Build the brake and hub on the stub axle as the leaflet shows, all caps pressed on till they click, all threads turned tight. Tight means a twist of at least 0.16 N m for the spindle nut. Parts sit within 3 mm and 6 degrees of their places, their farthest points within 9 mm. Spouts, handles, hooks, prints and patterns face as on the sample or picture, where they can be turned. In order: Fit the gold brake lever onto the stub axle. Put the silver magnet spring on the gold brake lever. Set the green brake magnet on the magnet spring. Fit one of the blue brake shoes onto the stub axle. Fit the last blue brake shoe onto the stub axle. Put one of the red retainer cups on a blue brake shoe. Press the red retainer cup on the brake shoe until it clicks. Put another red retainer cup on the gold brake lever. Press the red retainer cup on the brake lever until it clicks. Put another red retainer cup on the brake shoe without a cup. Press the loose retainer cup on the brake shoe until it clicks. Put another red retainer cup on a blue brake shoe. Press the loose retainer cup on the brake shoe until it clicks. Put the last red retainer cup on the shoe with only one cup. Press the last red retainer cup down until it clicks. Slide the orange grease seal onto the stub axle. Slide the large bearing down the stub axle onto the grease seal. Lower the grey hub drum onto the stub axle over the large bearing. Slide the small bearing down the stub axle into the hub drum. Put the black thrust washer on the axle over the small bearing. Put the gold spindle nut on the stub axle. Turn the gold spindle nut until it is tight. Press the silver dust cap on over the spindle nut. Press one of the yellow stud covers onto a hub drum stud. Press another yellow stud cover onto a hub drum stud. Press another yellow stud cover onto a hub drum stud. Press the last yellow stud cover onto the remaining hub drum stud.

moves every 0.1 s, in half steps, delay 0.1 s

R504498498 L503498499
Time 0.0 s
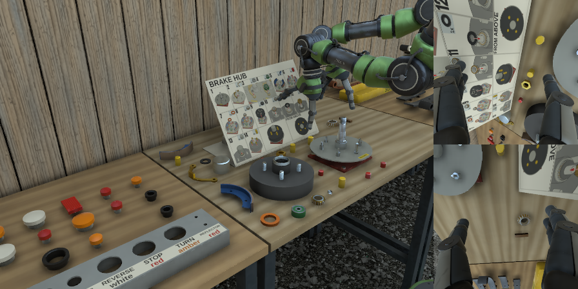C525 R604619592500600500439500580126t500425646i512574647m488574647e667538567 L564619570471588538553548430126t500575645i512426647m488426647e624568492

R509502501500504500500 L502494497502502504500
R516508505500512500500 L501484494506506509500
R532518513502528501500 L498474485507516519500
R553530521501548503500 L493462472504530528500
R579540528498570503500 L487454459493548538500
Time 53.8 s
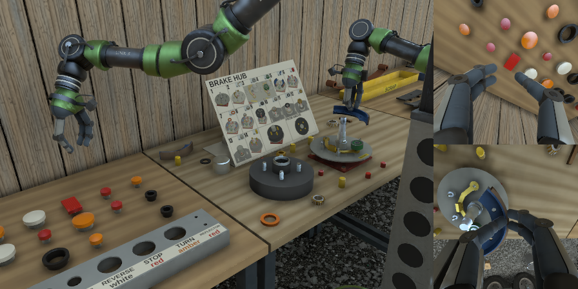C525 R610619560510599512562484577000t500494643i512509646m488509646e671567501 L404603482500600500460500408030t500524645i512477647m488477647e495544477

R508588502
R504554500t500528482i500473484
hold
hold
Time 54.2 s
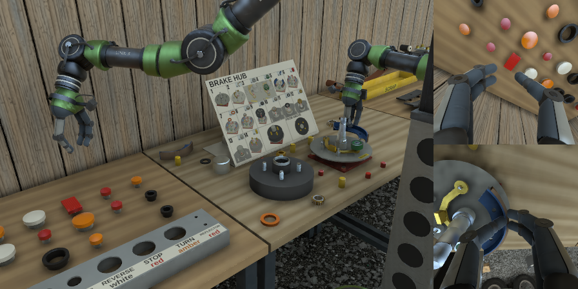C525 R610630560511599513562483577000t500494643i512509645m488509646e671567501 L404603483500600500460500408030t500524645i512477647m488477647e495544477

hold
hold
R503500499498496499500
R503502499498494496500
R501510498
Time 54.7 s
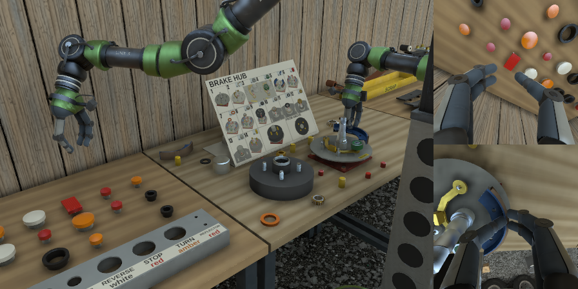C525 R610631560511599513561483577000t500494643i512509645m488509646e671567501 L404603483500600500460500408030t500524645i512477647m488477647e495544477

R501518498
R503526499
R503526499
hold
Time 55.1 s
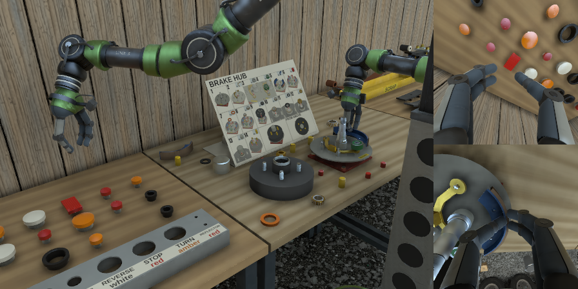C525 R610634560512599512560483578000t500494643i512509645m488509646e671568502 L404603483500600500460500408030t500524645i512477647m488477647e495544477

hold
R503502499
hold
hold
hold
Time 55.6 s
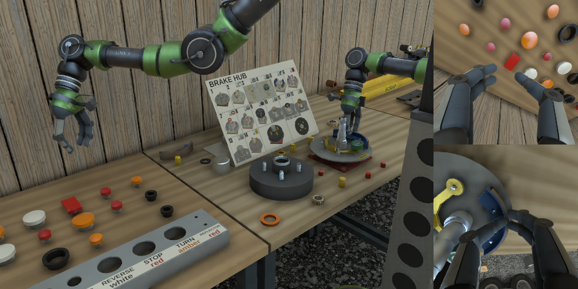C525 R610635560512599512560483578000t500494643i512509645m488509646e671568502 L404603483500600500460500408030t500524645i512477647m488477647e495544477

R503500499t500515492i500486493m500486494
Rt500499500i500499500m500499500
Rt500499500i500501500m500501500
Rt500498500i500503500m500503500
Rt500498500i500504500m500504500
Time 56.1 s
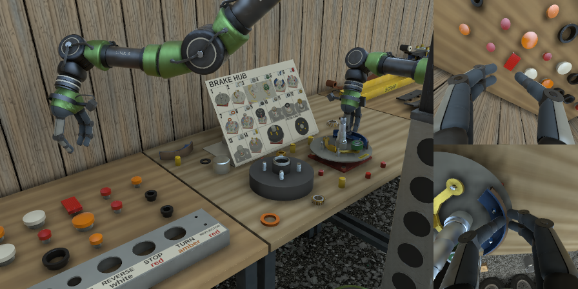C525 R610635560512599512560483578003t500491644i512511646m488511646e671568502 L404603482500600500460500408030t500524645i512477647m488477647e495544477

Rt500494500i500505500m500505500
Rt500492501
Rt500491501
Rt500491502
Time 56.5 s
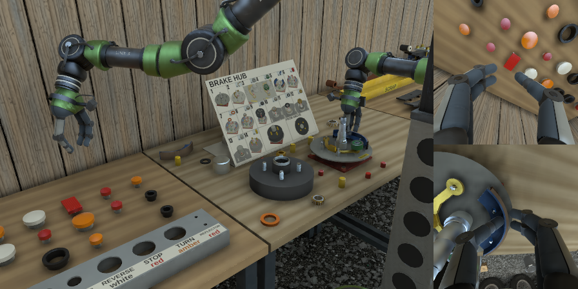C525 R610635560512599512560483578011t500487644i512515646m488515646e671568502 L404603483500600500460500408030t500524645i512477647m488477647e495544477

Rt500492502m500501500
Rt500493503i500501501
Rt500493503
hold
R504504498501500498500
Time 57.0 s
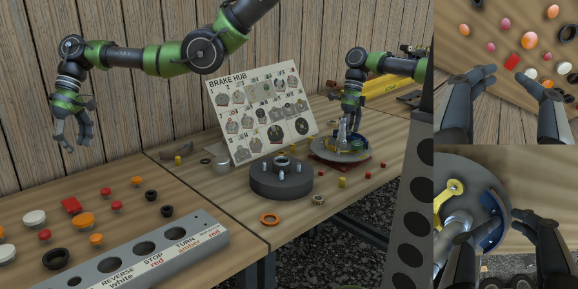C525 R610635560512599512560483578017t500483645i512517647m488516646e671568502 L404603483500600500460500408030t500524645i512477647m488477647e495544477

hold
Rt500493503
R504504498500500500500
R504498498
R504488498t500492502
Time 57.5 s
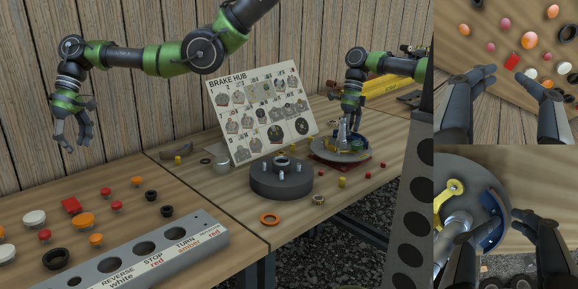C525 R610635560512598513560483578017t500482646i512517647m488517646e671568502 L404603482500600500460500408030t500524645i512477647m488477647e495544477

R503464499
R502436501t500495501
R501410503t500503499
R502396501t500506499
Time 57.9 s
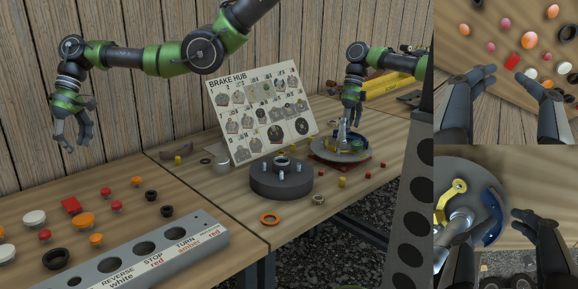C525 R610629560512598513560483578024t500475647i512517647m488517646e671567502 L404603483500600500460500408030t500524645i512477647m488477647e495544477

R502404501t500506499
R502422501t500503499
R502450501
R503472499t500501499
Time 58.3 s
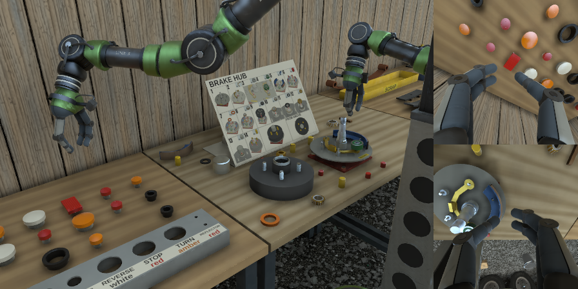C525 R610614561512598513560483578018t500481646i512517647m488517646e670568503 L404603482500600500460500408030t500524645i512477647m488477647e495544477

hold
hold
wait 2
R502494501 L503492499
R502482501e499484502 L503480499e497480501
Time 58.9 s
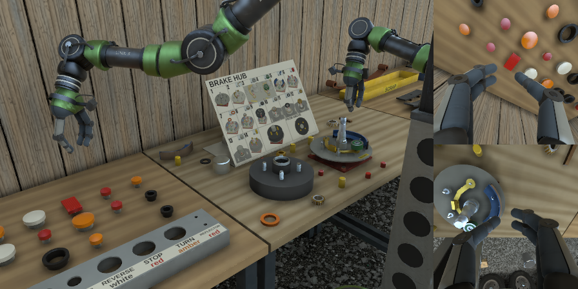C525 R610612560512598512560483578017t500482645i512517647m488517646e670568503 L404603483500600500460500408030t500524645i512477647m488477647e495544477

R502466501e499466502 L503464499e497464501
R503454499e500452500 L504452500e497448501
R504456500e500452500 L504454500e499450502
R506470499e500466500 L506466499e499464502
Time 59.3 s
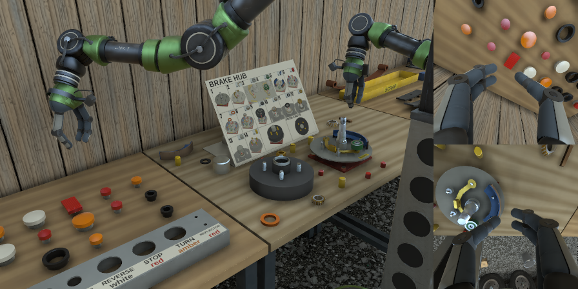C525 R610607561512598513560483578017t500482645i512517647m488517646e670562503 L404598483500600500460500408030t500524645i512477647m488477647e495538477

R503484499
R503494499 L503492499
hold
hold
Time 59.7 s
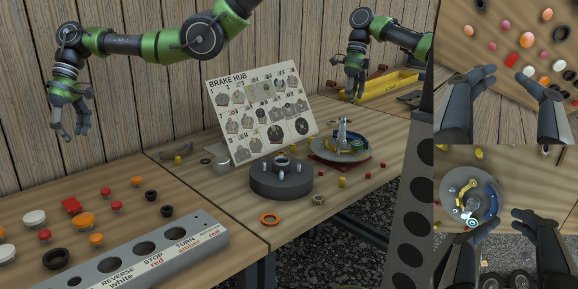C525 R610605561512598513560483578017t500482645i512517647m488517646e670560503 L404595482500600500460500408030t500524645i512477647m488477647e495536477

hold
hold
L509492505500490500500t500499500i500501500m500501500
L516492512502476501500t500493498i500506498m500506498
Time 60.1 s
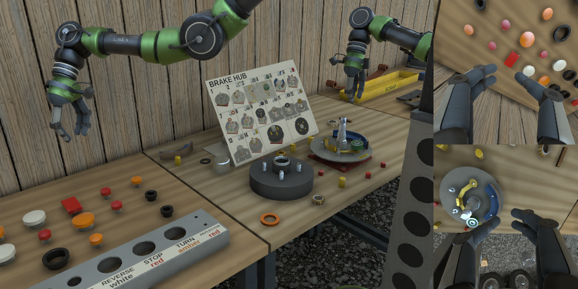C525 R610604561512598513560483578017t500482645i512517647m488517646e670560503 L404595483500600500461500408030t500524645i512477647m488477647e495536477

L527494528501452506500t500498500i500503500m500504500
L539504543505430510500t500494499i500506499m500506499
L552512557512410522500t500484494i500513496m500513496
L560520563521398534500t500498500i500502500m500502500
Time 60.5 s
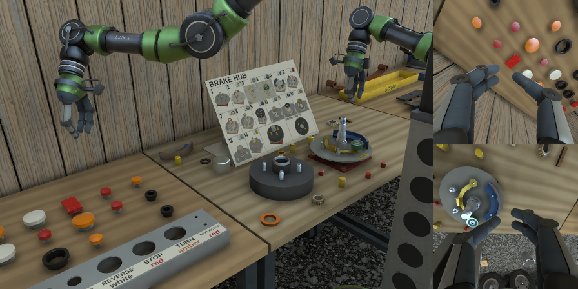C525 R610604561512598513560483578017t500482645i512517647m488517646e670560503 L408596488495600502491502400013t500515643i512485645m488485645e496536480

L563524562532394543500t500505503i500496502m500496502
L564526560541394548500t500509504
L563528562549394542500
L565532566557392530500m500498500
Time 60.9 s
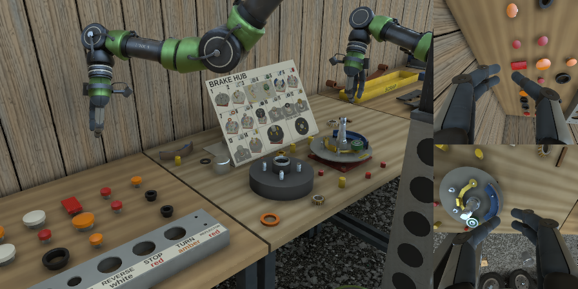C525 R610604561512598513560483578017t500482645i512517647m488517646e670560503 L417600499467594510542524413020t500519645i512482647m488482647e509547479

L564534568563392515500
L565536570564390499500
L564538572561390481500
L561538573554392465500
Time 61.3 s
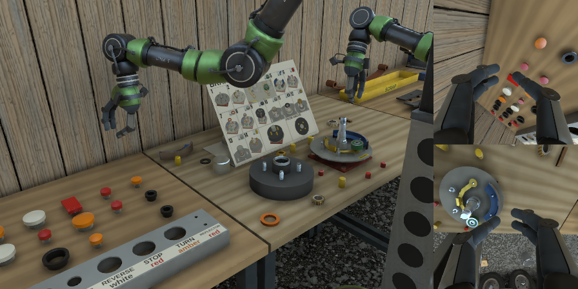C525 R610604561512598513560483578017t500482645i512517647m488517646e670560503 L425605509454587516575548454021t500520645i512481647m488481647e517553477

L559536572544392452500
L558536571533392443500
L553536570520392437500
L551536569508392434500
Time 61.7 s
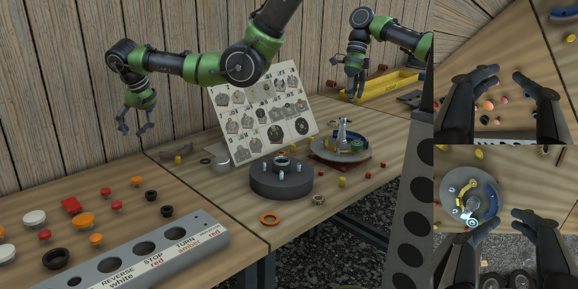C525 R610604561512598513560483578017t500482645i512517647m488517646e670560503 L434611520467593513594531515021t500520645i512481647m488481647e517553477

L553536570500390439500
L555538571495386447500
L561540573497382463500
L563542574497378477500
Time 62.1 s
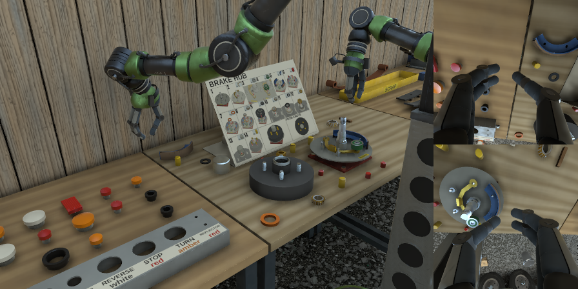C525 R610605561512598512560483578017t500482645i512517647m488517646e670560503 L443618532495600501568503573021t500520645i512481647m488481647e511548483

L569546575500376488500
L569548575500374496500
L566550576503372499500
L564552575502374501500
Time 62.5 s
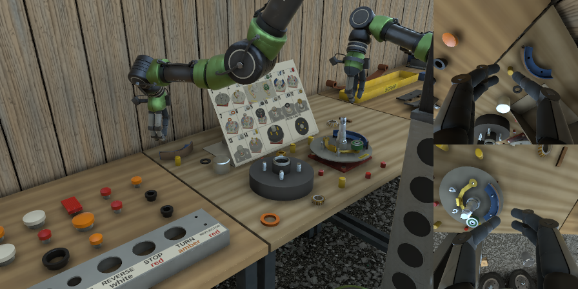C525 R610604561512598513560483578017t500482645i512517647m488517646e670560503 L453626544501600498508502600021t500520645i512481647m488481647e524554483

L559554572502382504500
L555552564502394504500
L541546551502418504500
L529536537503444502500
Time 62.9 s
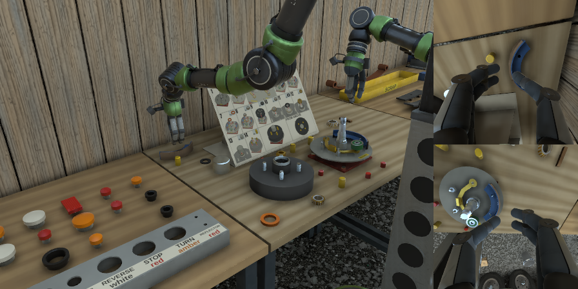C525 R610605561512598512560483578017t500482645i512517647m488517646e670560503 L460634553501600498456502590021t500520645i512481647m488481647e531557484

L518524520503468502500
hold
hold
hold
